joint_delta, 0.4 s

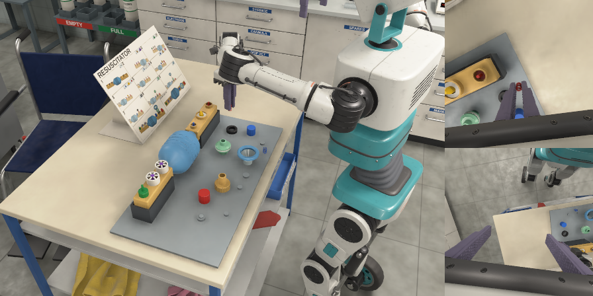R joints 145 37 -112 89 -48 105 -132, 406 -211 403, 0 0 -100, 0 100 0, 128. L joints 99 13 -111 68 -74 76 52, 552 75 81, 0 0 -100, 2 -100 0, 14. Torso joints 400. Base. Camera -293 1119 984, 50 -59 -64, -77 -64 -1

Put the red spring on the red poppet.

L542530525435527575409497 B500500500
